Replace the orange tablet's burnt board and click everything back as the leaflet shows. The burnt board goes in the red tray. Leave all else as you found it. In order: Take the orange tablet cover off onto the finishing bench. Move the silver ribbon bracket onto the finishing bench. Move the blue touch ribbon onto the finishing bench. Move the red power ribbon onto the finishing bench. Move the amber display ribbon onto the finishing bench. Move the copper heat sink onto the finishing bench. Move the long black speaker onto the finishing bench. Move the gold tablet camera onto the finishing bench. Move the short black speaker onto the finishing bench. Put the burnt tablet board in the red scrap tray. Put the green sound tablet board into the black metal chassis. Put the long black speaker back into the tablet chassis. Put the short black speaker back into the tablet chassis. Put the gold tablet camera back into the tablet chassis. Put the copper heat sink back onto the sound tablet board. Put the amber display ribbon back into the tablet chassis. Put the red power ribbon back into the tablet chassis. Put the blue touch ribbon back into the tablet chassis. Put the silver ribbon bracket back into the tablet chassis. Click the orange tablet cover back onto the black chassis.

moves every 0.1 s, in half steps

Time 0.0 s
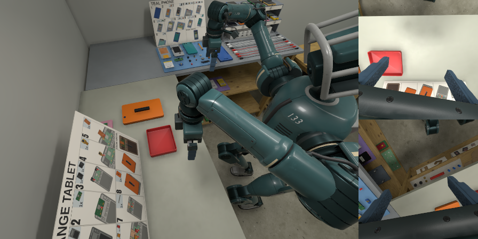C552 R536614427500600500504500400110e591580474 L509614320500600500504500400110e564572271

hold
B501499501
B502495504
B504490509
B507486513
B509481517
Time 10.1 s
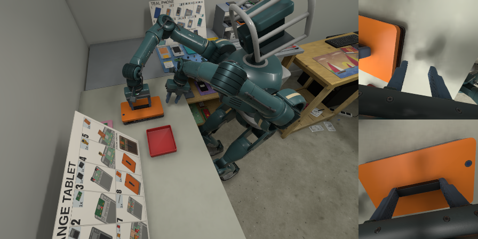C552 R451657395500600501404500474079e482585461 L488658405466594490590535525041e536575349

hold
R502500502 L508498501
R508496519 L543486511
R513492540 L574474521
R523488563498500498500e508508571 L558480517
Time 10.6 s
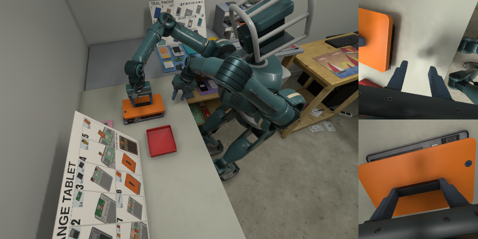C552 R453656401499600501404500474079e482585466 L499655408466593490590535525041e538572350

R529490578e512514588 L522492505
R530496584
R532498584502500498500e524520589
R532504586e524534587 L500502500
R530512586
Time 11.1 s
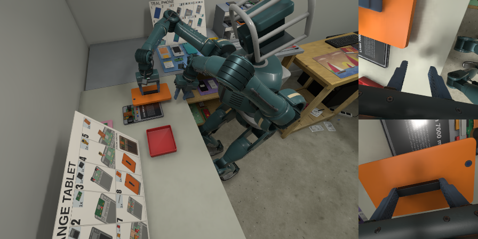C552 R461655423501600500404501474079e487590490 L499654408466594490590535525041e539571350

R530518584
R531520580502500498500e535550579
R524520567e531550564
R518518551
R509514527
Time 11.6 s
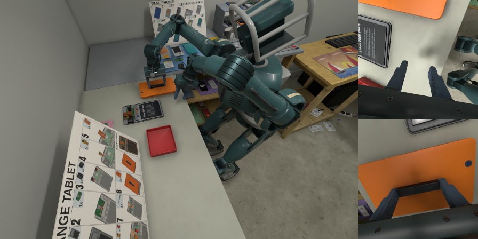C552 R467660440501600501404501474079e496601508 L499654408466594490590535525041e539571350

R503512508
R500512500 L500500500
R500510500
hold
hold
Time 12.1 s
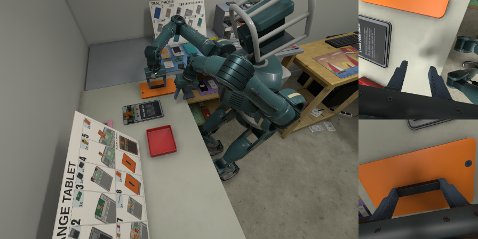C552 R467662441501600501404502474079e496603509 L499654408466594490590535525041e539571350

R500502500 L492498499496506500540
R500500500500500500510 L482496496490514501540
R500500500500500500508 L473496493484522502539
L467496490479528504500
R500492500 L465496490479530504500
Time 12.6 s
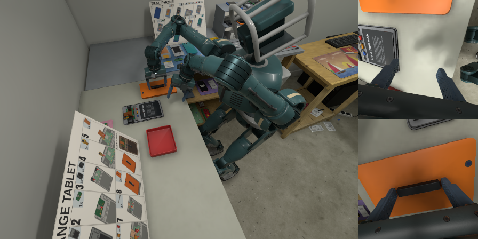C552 R467662441501600501404502474087e496603509 L493653406463591484592538504079e538572351

R500482500 L465496490480528502500
R500474500 L465498490479528504500
R496474500 L465498490477530503500
R483482494500492500500 L465500490477530503500
R463494488500482500460 L463500492479528504500
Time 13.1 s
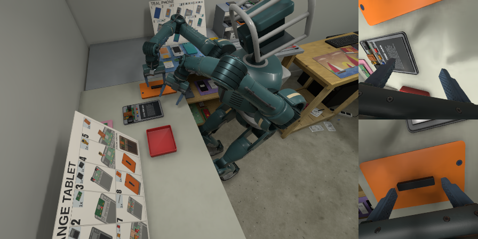C552 R465657440501600501405502470087e496601508 L484653404456587477588538472086e537574354

R446500481500472500460 L463500490479530504500
R434502476500466500460 L463500490480530502500
R435502472500462500500e469482452 L465502492480530502500
R439502471500462500500 L465502492479528504500
R443500471500462500500 L465504490479528504500
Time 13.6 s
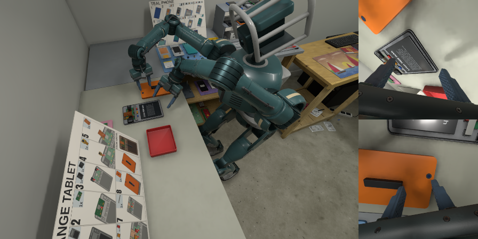C552 R448657433502600501419502441047e489598497 L474653401447581474576531443086e535576356

R447502470498462502500 L465504490479530504500e487520492
R456502467498462502500 L463504490479530504500e485522488
R462502463500462500500 L465504490479528504500e485522488
R466500462500460500500 L465506490477528503500e485524488
R470502462500462502500 L465508490479530504500e487522488
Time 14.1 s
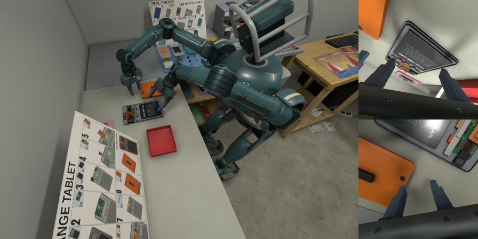C552 R438658424502600501445502416046e482597485 L465655399439574474557519420086e532582353

R476504461500462502500 L463508490479530504500e488522486
R483502458500462502500 L465508490479528504500e486526484
R489502456498462500500 L465510490480528502500e488524486
R493502455498462500500 L465510490479528504500e490524485
R499502454500462500500 L471508490481524504500e490524483
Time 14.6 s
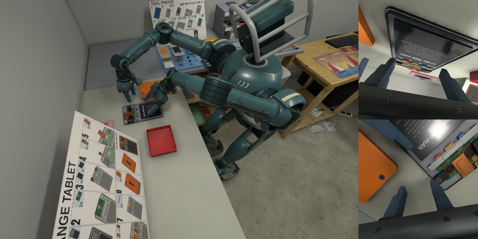C552 R434658412501600500477501403046e478598474 L455657396430568478533503406086e528588350

R504502450500462500500 L479508493488518503500e491520487
R510504449500462500500 L488514499494510501500
R514504449500462502500 L496522500
R520502448498462502500 L500524500
R525502447498464500500 L502522500e493520495
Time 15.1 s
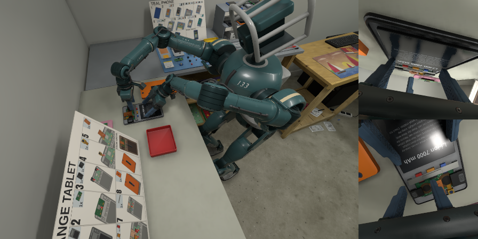C552 R438659399500600500512500401046e477599464 L453661395428566479527499404086e527592348

R524504452500470500500 L502514500e493520493
R520504464500476500500 Le496512498
R510510481
R503514494500496500500 L502514502
hold
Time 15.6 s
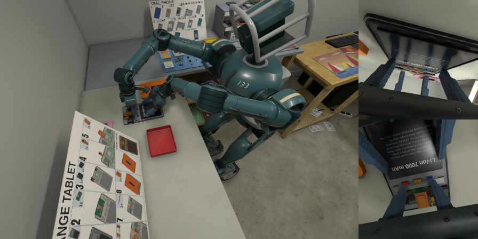C552 R442661392500600500527500404046e476600459 L453661395427566479527500404086e526594347

hold
hold
R498506500 L502518500
R498512500500500498500 L502520500
R498514500
R498510500
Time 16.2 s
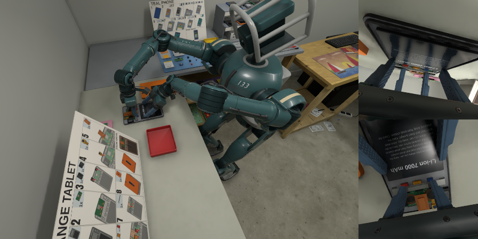C552 R442663392501600500527500404046e476601458 L453661395427565479527500404086e526594347

R498508500
R498506500
R498506500500500500460
R498506500500500500460
R498506502500500500460
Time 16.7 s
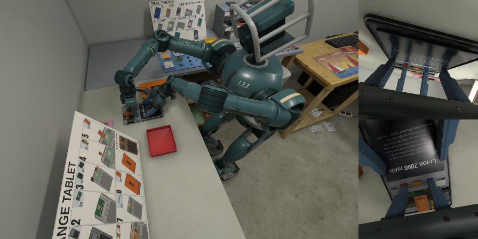C552 R442663392500600500527500404040e476601459 L453661395427565479527500404086e526594347

R498506500500500500460
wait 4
R498500500
R498494500
R498484500
R498478500
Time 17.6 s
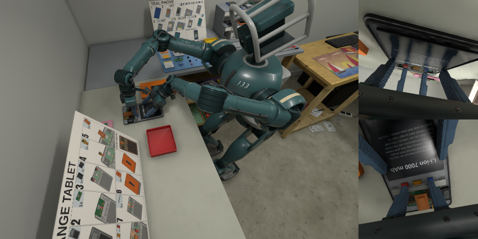C552 R442662392500600500527500404039e476601459 L453661395427565479527500404086e526594347

R500482500
R498486502
R494490519
R487494543e502492530
R482498566e506494551
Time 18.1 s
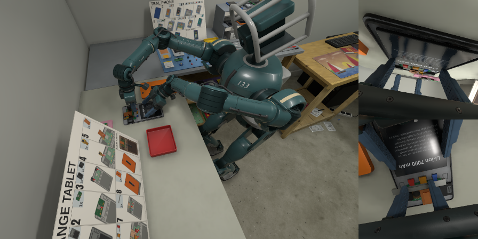C552 R441658397500600500527500404039e476599462 L453661395427565479527500404086e526594347

R478498582e509496561
R477500590
R479502592
R485510593
R490514587
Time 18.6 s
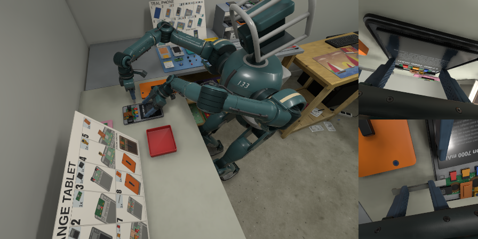C552 R436658420500600500527500404039e480600480 L453661395427565479527500404086e526594347

R500522568
R509526543
R508524521
R501518506
R498514500
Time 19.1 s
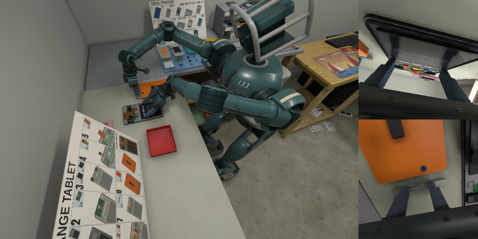C552 R437663431500600500527500404039e483603489 L453661395427565479527500404086e526594347

R498510500
hold
R498504500
hold
hold
R498504500500502500510
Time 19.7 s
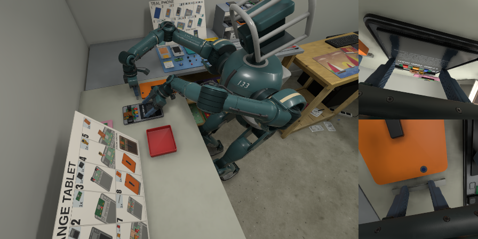C552 R437664431500600500527500404039e483604489 L453661395427565479527500404086e526594347

R498504500500502500509
hold
hold
R498498500
R498490500
R495482489
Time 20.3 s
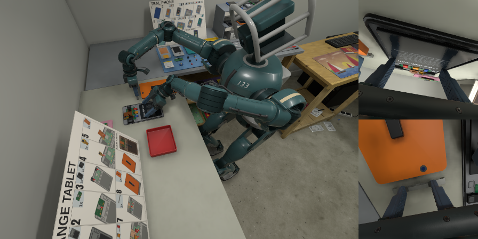C552 R437663430500600500526500403048e483603490 L453661395427565479527500404086e526594347

R491478471
R495480443502500498467
R504486416e480480431
R512496399500498500500e481480423
R519500395
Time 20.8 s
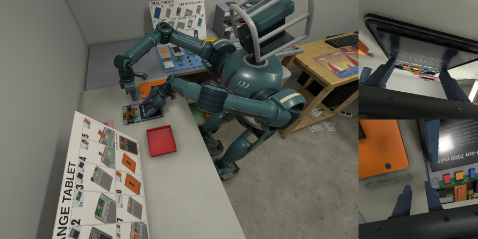C552 R438659411501600501526501404022e479599476 L453661395427565479527500404086e526594347

R522504396
R524508396
R523508406
R517508423
R510510451
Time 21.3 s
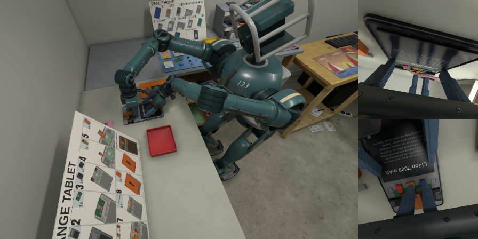C552 R444660387501600501526501404015e476599456 L453661395427565479527500404086e526594347

R505514478
R500514496
R498508502
hold
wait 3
R498502500
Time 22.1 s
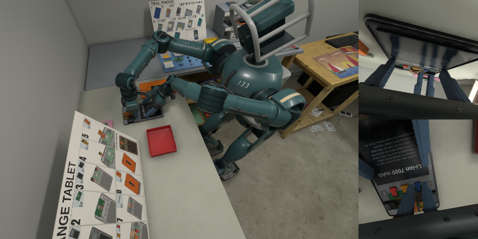C552 R444662386500600500527500404015e476600454 L453661395427565479527500404086e526594347

R496504500
hold
hold
hold
R498506500500500498500
R498510500
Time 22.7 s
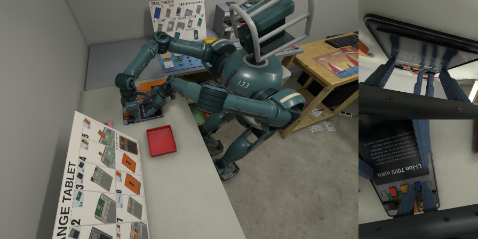C552 R444663386501600501526500404015e476601453 L453661395427565479527500404086e526594347

R498512500
R498510500
R498510500
R498508500
hold
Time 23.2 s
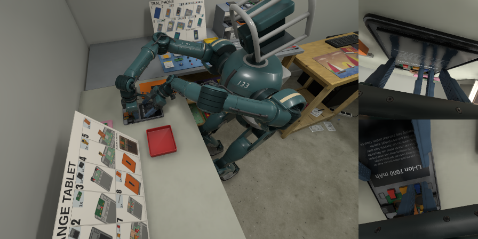C552 R444665386501600501526500404015e475602453 L453661395427565479527500404086e526594347

hold
R498502500500500500485
hold
hold
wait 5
R498496498
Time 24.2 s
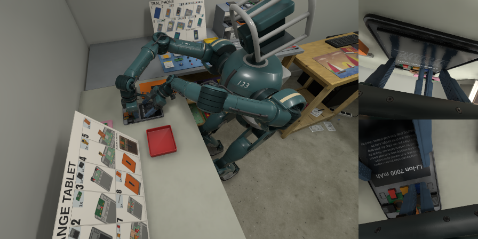C552 R444665386501600501526501404009e475602453 L453661395427565479527500404086e526594347

R498490498
R498482498
R498482500
R498482500
R498484504
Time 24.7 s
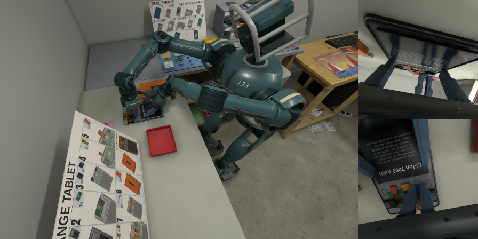C552 R444660386501600500527500404009e476600453 L453661395427565479527500404086e526594347

R489486523502500496500
R478490548503500492500e501494524
R467494575503502488500e500500536
R461500594504502484500e501508546
R458514602504500484500
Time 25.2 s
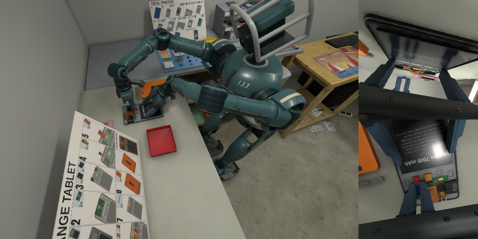C552 R438658400509600503526500403009e476600461 L453661395427565479527500404086e526594347

R458526598504500484500
R464530580503500488500
R475528559503500490500
R486522531
R493518511
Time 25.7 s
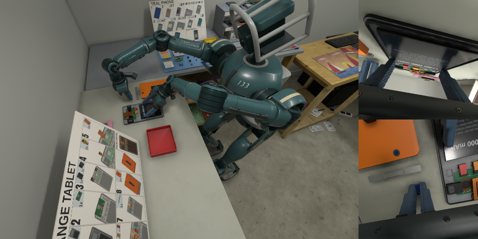C552 R430664419519598505526500403009e475605467 L453661395427565479527500404086e526594347

R498514500
R498512500
hold
hold
R498504498500500500510
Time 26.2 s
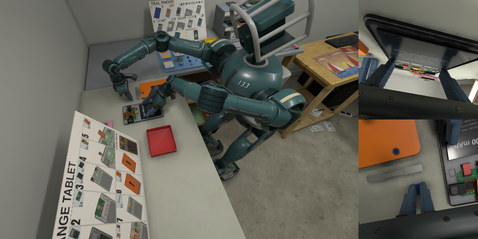C552 R430666419518598505526500403009e475606467 L453661395427565479527500404086e526594347

R498504498500500500507
hold
R500504498
hold
R500496500
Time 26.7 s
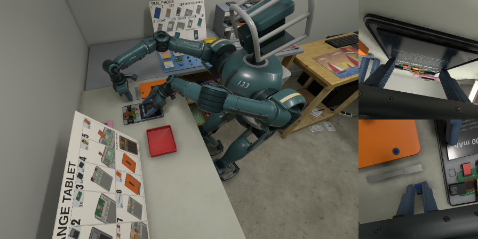C552 R430666419518598505526500403016e475606467 L453661395427565479527500404086e526594347

R500486496500500500500
R508476481500500504500
R519472460499500510500
R530476435496500516500e507472495
R538486420494500519500e505472489
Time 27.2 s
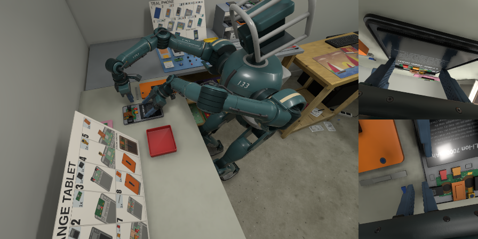C552 R436659409509600503526501403016e476602467 L453661395427565479527500404086e526594347

R535500428494500517500
R527512445497500512500
R514518469497500506500
R503518490
R498512500
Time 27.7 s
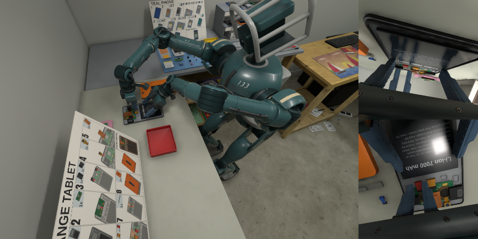C552 R441662399501600501526500403016e476600464 L453661395427565479527500404086e526594347

hold
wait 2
R498504500
R498508500
R498510500
R498510500
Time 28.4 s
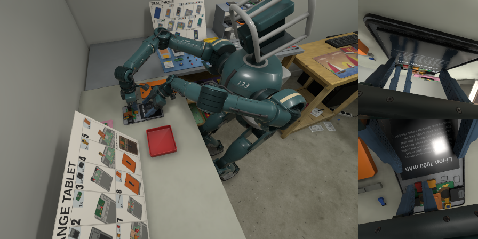C552 R441663399501600500526500403016e476601464 L453661395427565479527500404086e526594347

R498508500
R498508500
hold
hold
hold
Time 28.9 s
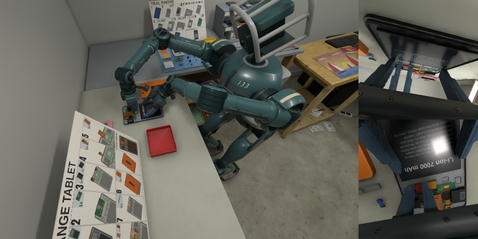C552 R441664399502600501526500403016e476601464 L453661395427565479527500404086e526594347

R498502500500500502484
hold
R498502502500500500500
hold
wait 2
R498496502
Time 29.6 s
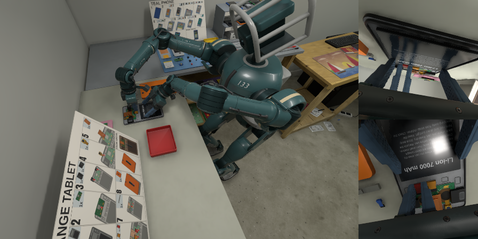C552 R441664399501600500526500404012e476601464 L453661395427565479527500404086e526594347

R498490502
R498484502
R498482500
R498482500
R498484502
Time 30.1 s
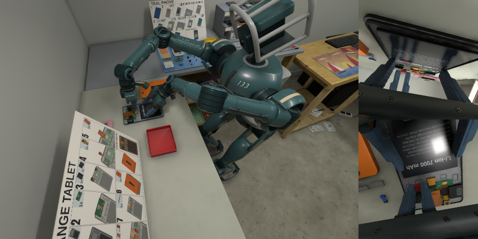C552 R441660399501600500526500403012e476600465 L453661395427565479527500404086e526594347

R492486519500500496500
R481490540501500492500
R470496565503500488500
R462502580504500484500
R462514586504500484500e499512522
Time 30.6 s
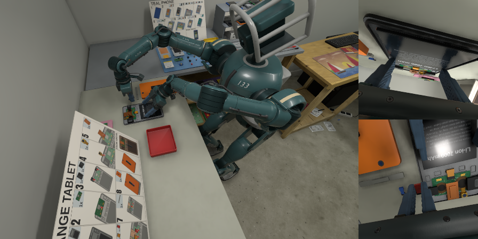C552 R435658412509600502526499403012e477601470 L453661395427565479527500404086e526594347

R462524582504500484500
R470528567503500488500
R478528550503500492500
R487522527502500496500
R493518509
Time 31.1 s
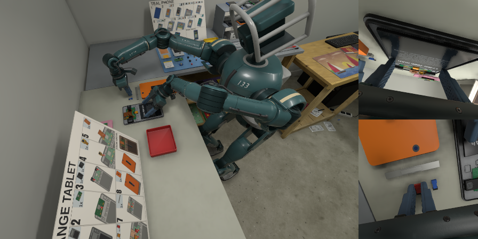C552 R428664427518598504526499403012e476605473 L453661395427565479527500404086e526594347

R498514500
R498512498
hold
hold
hold
R498504500500500500510
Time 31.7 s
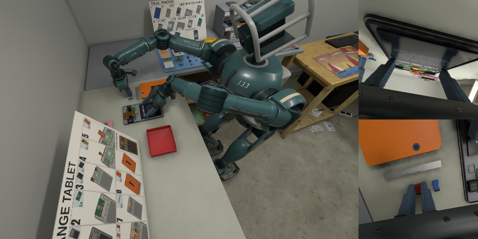C552 R428665427518598504526500403012e476606472 L453661395427565479527500404086e526594347

R498504500500500500506
hold
hold
R498498500
R498488500
R501482490500500500504
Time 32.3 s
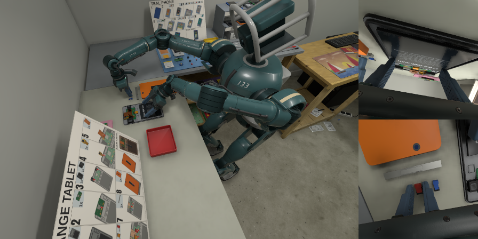C552 R428664427518598504526500403018e476606472 L453661395427565479527500404086e526594347

R509482473500500504500
R518484454499500506500
R526482437497500508500
R529484423497500510500
R530488419497500512500e501478472
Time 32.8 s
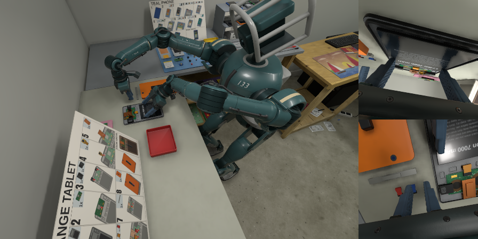C552 R434659414512599503526500403022e476602469 L453661395427565479527500404086e526594347

R530496419497500512500
R532504419497498512500
R529510427497498510500
R521512442497500508500
R512514463
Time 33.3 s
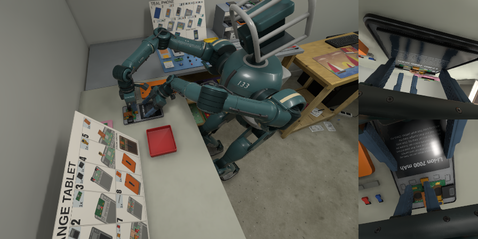C552 R442660395502600501526500404022e476600460 L453661395427565479527500404086e526594347

R506516485
R498516496
hold
hold
hold
R500504502
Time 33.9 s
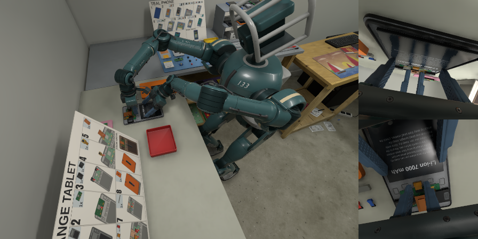C552 R442662393501600500526500404022e476601459 L453661395427565479527500404086e526594347

R500508500500498498500
R498510500
R498510500
R498508500
R498508500
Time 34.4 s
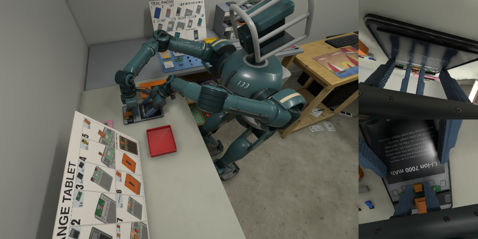C552 R443664393502600500527500404022e476602459 L453661395427565479527500404086e526594347

hold
hold
R498502500500500500478
hold
hold
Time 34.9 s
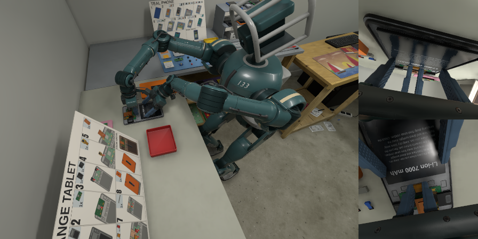C552 R443664393502600500527500404015e476602459 L453661395427565479527500404086e526594347

hold
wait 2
R498496500
R498488500
R500480500
R500482500
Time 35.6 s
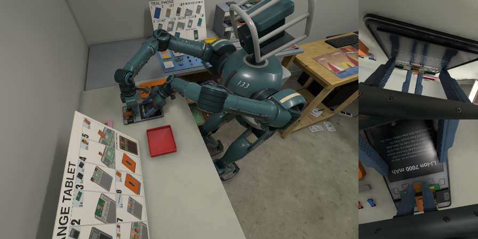C552 R443662393502600500527500404015e476601459 L453661395427565479527500404086e526594347

R498484500
R496486503
R489488523500500496500
R480490546501500494500
R471492573501500490500e503498541
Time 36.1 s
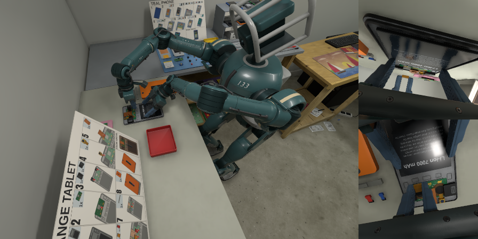C552 R440658399505600500527499404015e476600462 L453661395427565479527500404086e526594347

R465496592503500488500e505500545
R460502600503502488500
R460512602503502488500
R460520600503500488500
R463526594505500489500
